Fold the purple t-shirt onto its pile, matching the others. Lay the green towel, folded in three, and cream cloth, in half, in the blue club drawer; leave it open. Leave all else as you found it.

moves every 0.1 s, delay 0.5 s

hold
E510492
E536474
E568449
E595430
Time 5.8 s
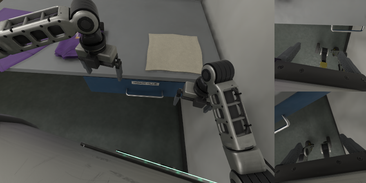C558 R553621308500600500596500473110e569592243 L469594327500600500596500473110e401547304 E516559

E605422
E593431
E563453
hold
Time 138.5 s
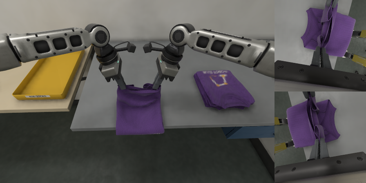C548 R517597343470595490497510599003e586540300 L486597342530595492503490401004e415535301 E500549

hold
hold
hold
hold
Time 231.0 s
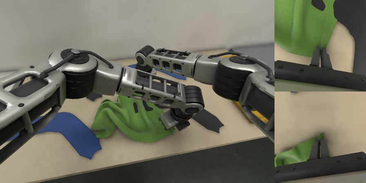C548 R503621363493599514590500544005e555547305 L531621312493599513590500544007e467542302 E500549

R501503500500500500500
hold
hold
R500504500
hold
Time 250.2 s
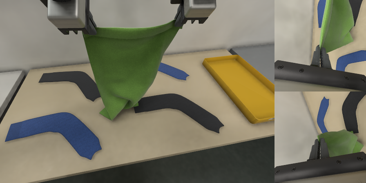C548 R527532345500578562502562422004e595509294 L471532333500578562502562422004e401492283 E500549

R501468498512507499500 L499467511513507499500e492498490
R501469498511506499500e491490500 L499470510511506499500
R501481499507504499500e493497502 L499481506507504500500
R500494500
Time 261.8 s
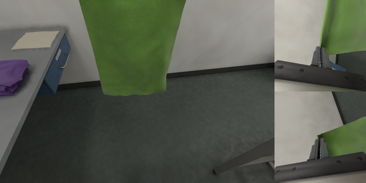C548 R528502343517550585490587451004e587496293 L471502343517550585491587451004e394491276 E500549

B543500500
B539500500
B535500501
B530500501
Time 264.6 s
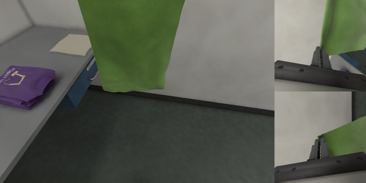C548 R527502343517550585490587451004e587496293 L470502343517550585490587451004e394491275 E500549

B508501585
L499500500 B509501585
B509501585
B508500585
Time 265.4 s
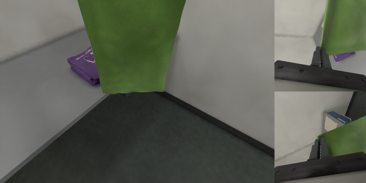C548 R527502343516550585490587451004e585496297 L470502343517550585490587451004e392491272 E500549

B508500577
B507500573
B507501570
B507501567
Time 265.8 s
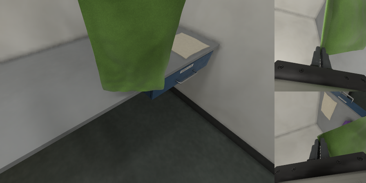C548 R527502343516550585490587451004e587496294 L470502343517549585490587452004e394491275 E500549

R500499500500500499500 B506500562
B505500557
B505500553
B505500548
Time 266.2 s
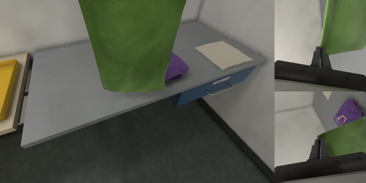C548 R527502343516550585490587451004e585496296 L470502343517549585490587451004e392491273 E500549

R500501500 B505500542
L501500500 B504500536
B503500530
L501500500 B502500524
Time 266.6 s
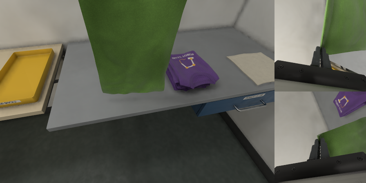C548 R527502343517550585491587451004e587496293 L470502343517549585490587451004e394491275 E500549

R501500500 B502500518
R502500500 L501500500 B501500512
hold
hold
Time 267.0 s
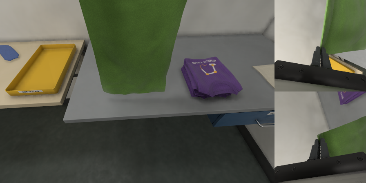C548 R527502343517550585491587451004e587496293 L470502343517550585490587451004e394491275 E500549

hold
hold
hold
hold
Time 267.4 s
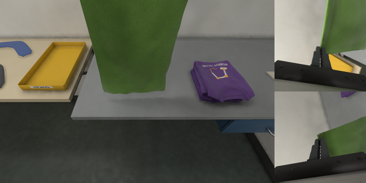C548 R528502343517550585491587451004e588496293 L471502343517549585490587451004e394491275 E500549

hold
hold
hold
hold
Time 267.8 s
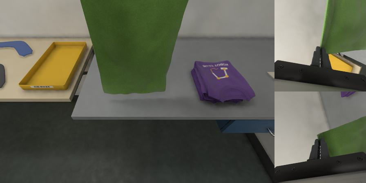C548 R528502343517550585491587451004e588496293 L471502343516550585490587451004e394491276 E500549

hold
hold
hold
hold
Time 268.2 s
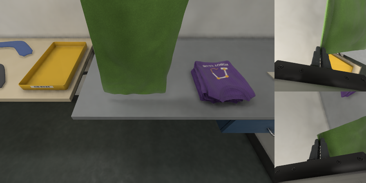C548 R528502343517550585491587451004e588496293 L471502343516549585490587451004e394491276 E500549

R500501493497497500500 L500501493497497500500
R501502487493494501500 L501502487493494501500
R502502484491493501500 L503502484491494501500
R502502484491493501500 L502502484491493501500
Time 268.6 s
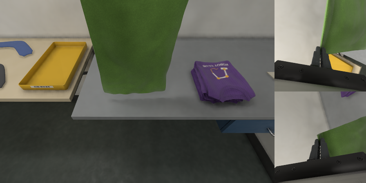C548 R528502343517550585491587451004e588496293 L471502343516549585490587451004e394491276 E500549

R501502485492494500500e509495492 L501502484491493501500
R501502485492494500500e511491488 L501502484492493500500
R501502484491493501500e512491487 L501502484492493500500
R501503483491494501500e511491487 L501503484491494501500
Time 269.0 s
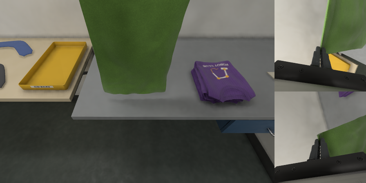C548 R528502341513554583492584447004e589496293 L471502340513553584492584447004e396489276 E500549

R501505483490496501500e508489488 L501505484490496501500
R500507482489498500500e504488489 L501507482489499500500
R500508481489500500500e502488490 L500508481489500500500
R500508481489500500500e501489490 L499509481489500500500
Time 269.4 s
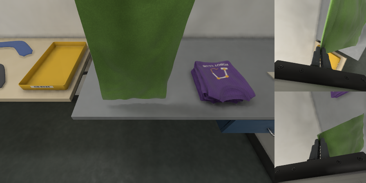C548 R529503333504565576498576435004e594494288 L471503332503565576498576435004e401483276 E500549

R500508481488500500500e501490491 L500509481488500500500
R500510482488500500500e500495496 L500510482488500500500
R500519487490500500500e502503501 L500519487490500500500
R500530492492500500500 L500530493492500500500
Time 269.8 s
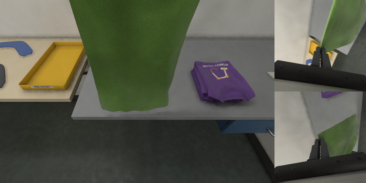C548 R529506326499574567501567426004e597491284 L472506326500574567500567426004e403482276 E500549

R500535496493500500500 L500535496493500500500
R500534497494500500500 L500535496493500500500
R500532498495500500500e504511504 L500533498495500500500e497509506
R500531500497500500500e505500496 L500531501497500500500
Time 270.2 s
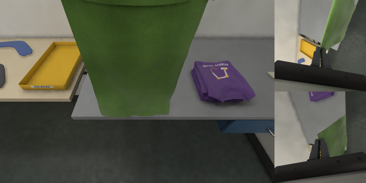C548 R529509318500584554501554416004e597487281 L472509318500584554500554416004e403482277 E500549

R500531502497500500500e503486487 L500530502498500500500
R500530502e500479483 L500530502497500500500
R500530502498500500500e496475483 L500530502
R500529503498500500500e491475486 L499530503498500500500
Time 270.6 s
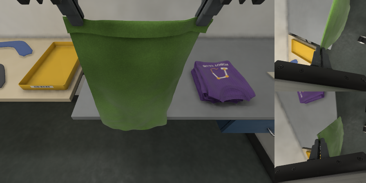C548 R529523316500589545501545411004e599492283 L472523315500590545501545410004e402487280 E500549

R500526507498500500500e490482493 L499527507
R500524512e490490500 L500524512
R500523515e488492503 L500523515
R500523515e485489502 L500523516
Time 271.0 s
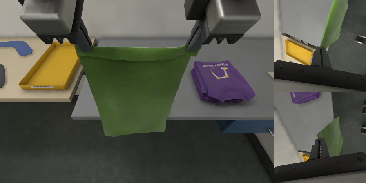C548 R529538316500591541501541409004e599485277 L472538316500591540501540409004e401492283 E500549

R500522515e481487501 L500523515
R500522514e478486502 L500522514
R500522514e474486503 L500522515
R500522516e471488504 L500522516
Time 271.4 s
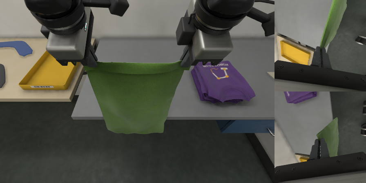C548 R529550320500592539501539408004e594479277 L472550320500592539500539408004e401497286 E500549

R500520521501500501500e473493507 L500520521501500500500
R500516526503500501500e476498509 L500517526503500500500
R500515528503500500500e479503512 L500515528503500500500
R500515528503500500500e487511516 L499515528503500500500
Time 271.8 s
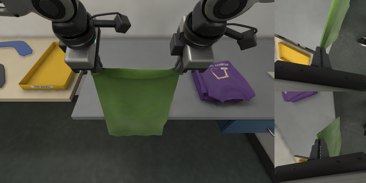C548 R529559326500592539501539408004e587475277 L472559326500592539501539408004e402501289 E500549

R500515529503500500500e495516518 L500515529504500500500
R501515529503500500500e497519519 L500516529504500500500
R500515529503499500500e497519518 L500516529503500500500
R500515528504499500500e496518516 L499514528503500500500
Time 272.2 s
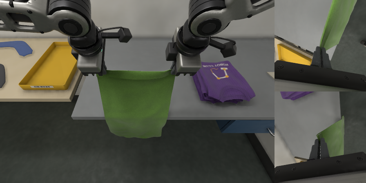C548 R529567335500591541500541409004e575472280 L472567335500591541501541409004e404506292 E500549

R499512523504500500500e499518513 L499511523504500500500
R497509517503500500500e524535516 L500507519504500500500
R500505516504500500500e536544515 L500505517504500500500
R504506522505501500500e524537511 L501506520504500500500
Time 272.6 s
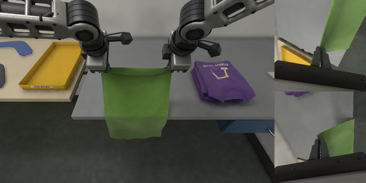C548 R529574348500590545501545410004e571478288 L472574347500589545501545411004e407510295 E500549

R502508526505500500500e509531510 L500509525504500500500
R499509529506500500500e504531510 L499510529505500500500
R500510530506500500500e502531509 L500510530506500500500
R500510530506500500500e500531508 L500510530506500500500
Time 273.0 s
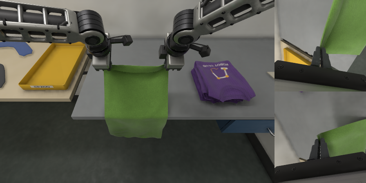C548 R528579358500587548502548413004e574489295 L472579358500587550501550413004e410514298 E500549

R500510530506500500500e499532507 L500510529506500500500
R500510530506500500500e497532506 L499510530506500500500
R500510530506500500500e494530505 L500510530506500500500
R500508523505500500500 L500507523505500500500
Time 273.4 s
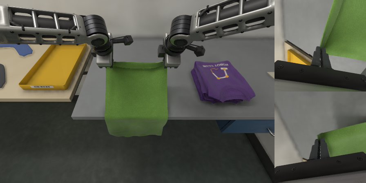C548 R529583368500584554501554416004e581504300 L472583368500584554500554416004e414517300 E500549

R500503511 L500503510
hold
hold
R500500500
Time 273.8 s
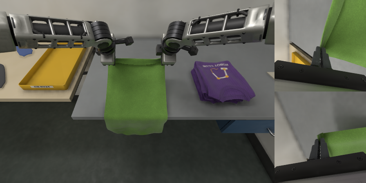C548 R529587381500579561501561421004e579518303 L471588381499579561500561421004e419522303 E500549

R500500500501500501500
R500500500
hold
hold
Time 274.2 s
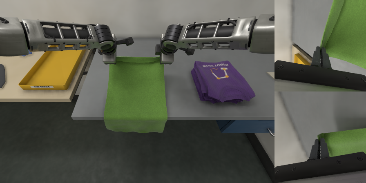C548 R529589387500577564501564423004e577523304 L471590387500577564500564423004e422525304 E500549

hold
hold
hold
hold
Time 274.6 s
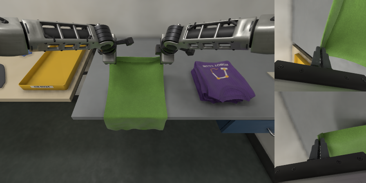C548 R529589387499576565500565424004e578523304 L471590387500577564500564423004e422525304 E500549

hold
hold
hold
hold
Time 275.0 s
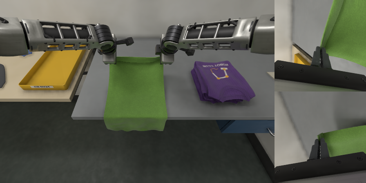C548 R529590387499576564500564424004e578523304 L471590387500577564500564423004e422525304 E500549

hold
hold
hold
hold
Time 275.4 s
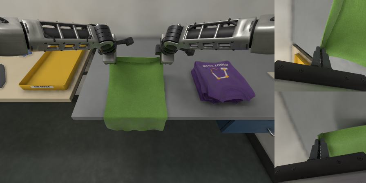C548 R529590387499576564500564424004e578523304 L471590387500577564500564423004e422525304 E500549

hold
hold
hold
R499503508502500500500 L499503507502500500500
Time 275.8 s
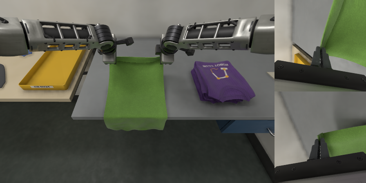C548 R529590387499576564500564424004e578523304 L471590387500577564500564423004e422525304 E500549

R499507516503500500500 L498507514504500500500
R498509519504500500500 L499509517504500500500
R498508519505500500500 L499508517504500500500
R499508519505500500500 L498507516504500500500
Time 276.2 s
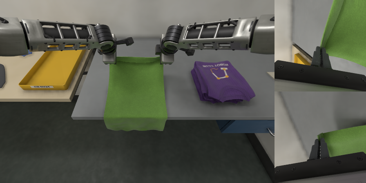C548 R529590387499576564500564424004e578523304 L471590387500577564500564423004e422525304 E500549

R499508519504500500500 L498508516504500500500
R498508520505500500500 L498508517505500500500
R499507520505500500500 L499507517505500500500
R499507520505500500500 L499507517505500500500
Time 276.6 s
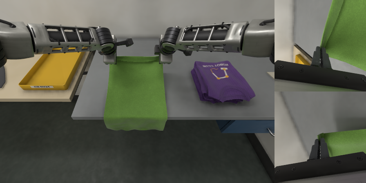C548 R528592393499574567500567426004e574527305 L471592391500574567500567426004e425528305 E500549

R499506519505500500500 L499506517505500500500
R499504512 L499504511
hold
R500499500501500500500
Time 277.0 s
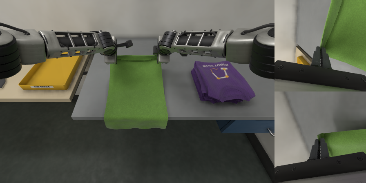C548 R527596402499569572500572431004e565534307 L470596400500570572500572430004e431534306 E500549

hold
hold
hold
hold
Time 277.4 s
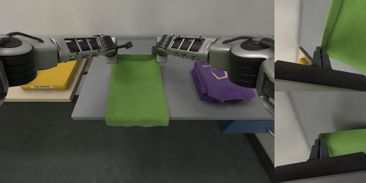C548 R527598408499566575500575434004e559538306 L470598405500566575500575434004e435537306 E500549

hold
hold
hold
L500500500
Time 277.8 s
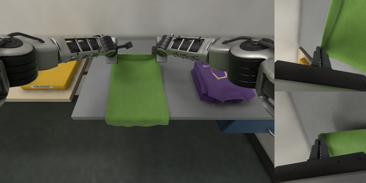C548 R527598408499565576500576435004e559538306 L470598405500566575500575434004e435537306 E500549

L500500500501500500500
hold
hold
hold
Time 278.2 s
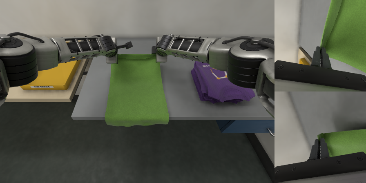C548 R527598408499565576500576435004e559538306 L470598405500566575500575434004e435537306 E500549

hold
hold
hold
hold
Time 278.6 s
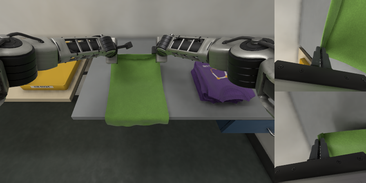C548 R527598408499565576500576435004e560538306 L470598405500566575500575434004e435537306 E500549

hold
hold
hold
hold
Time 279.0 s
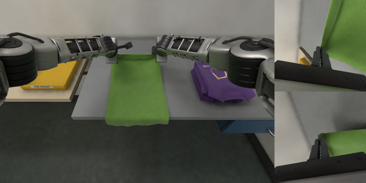C548 R527598408499565576500576435004e559538306 L470598405500566575500575434004e435537306 E500549

hold
hold
hold
R500495495497500500500e504491502 L500497497497499500500
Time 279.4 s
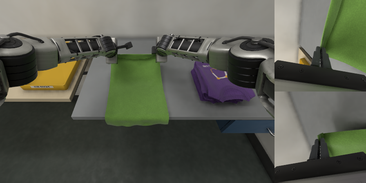C548 R527598408499565576500576435004e559538306 L470598405500566575500575434004e435537306 E500549

R499490490494500500500e508485502 L499494493494499500500
R499487488492500500500 L499492491493500500500
R500488488492500500500 L499492491493500500500
R500489488492500500500 L499493491492500500500
R500489487492500500500 L499493490492500500500
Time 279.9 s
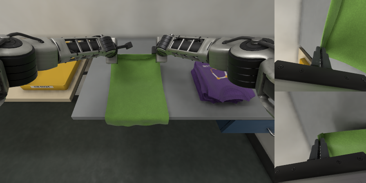C548 R527598408499566575500575434004e560538306 L470598405500566575500575434004e435537306 E500549

R500492482491500500500 L500495485491500500500e495489500
R500495478490500500500 L500497480490500500500e493489500
R500498476489500500500 L500498478489500500500e492492499
R500499475488500500500 L500499478489500500500e493494499
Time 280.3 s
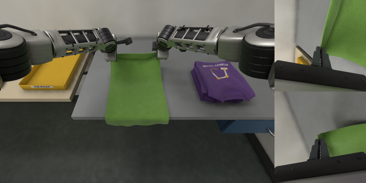C548 R527593403499574567500567426004e563532307 L470595401499574568501568426004e433534306 E500549

R500502475489500500500 L500502478489500500500e494496499
R500505476490500500500 L500505479490500500500e494497498
R500507477490500500500 L500507479490500500500
R500507477490500500500 L500507479490500500500
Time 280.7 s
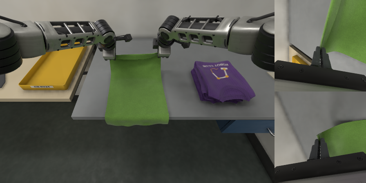C548 R527590395499582557500557418004e567528307 L469593394499582557501557418004e430529306 E500549

R500512478490500500500 L500510480490500500500
R501514480491500500500 L500512482491500500500
R500515481491500500500e501502500 L500514483491500500500
R500515481491500500500 L500514483491500500500
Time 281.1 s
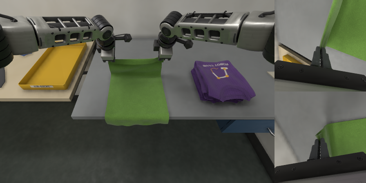C548 R527591384499590544500544410004e572525306 L470594385500590544501544410004e427527305 E500549

R499517483492500500500 L500516485492500500500
R500519485493500500500 L500517487493500500500
R500520487493500500500 L501518488493500500500
R500518488493500500500 L500517489493500500500
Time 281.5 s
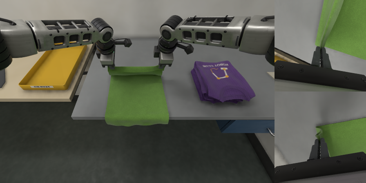C548 R527596375499595531500531405004e574526305 L470598376500595531501531405004e425528305 E500549

R500512492495500500500 L500510494
L500504498
hold
hold
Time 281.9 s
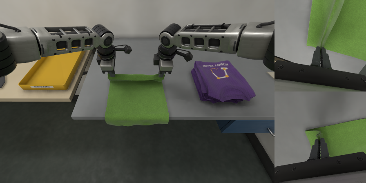C548 R527603368499598520500520402004e574529305 L470605370500598520501520402004e426532305 E500549

hold
hold
R500503496499500500500 L499502496498500500500
R500506492498500500500 L499504493e498499500
R500508490497500499500 L499505491497500500500e499497500
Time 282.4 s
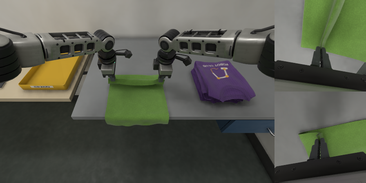C548 R527607365499599515500515401004e573532305 L470609368500599516501516401004e427534305 E500549

R500507491497500499500 L499504491497500501500e498499499
R499507491497500500500 L499505491497500501500e497502498
R500508490497500500500 L499506491497500500500e497503499
R500508489496499500500 L500507490495500500500
R500510489494499500500 L500509489494500500500
R500510493494500500500 L500510493494500500500
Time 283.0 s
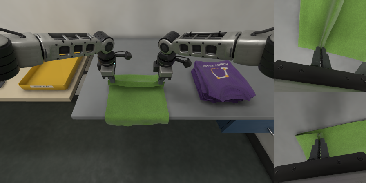C548 R527610363500599513500513401004e573532305 L470610365500599513501513401004e426534305 E500549

R500510497496500500500 L500510497496500500500
R500509499497500500500 L500510499496500500500
R500509499497500500500 L500509499497500500500
R500506500498500500500 L500506499498500500500
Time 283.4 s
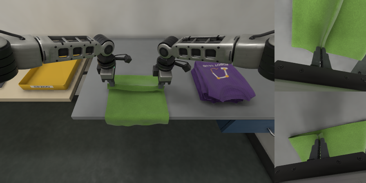C548 R527613359500600509501509400004e574534305 L469613361500600508501508400004e426535304 E500549

hold
hold
hold
R500502497499501500514 L500502498500500500514
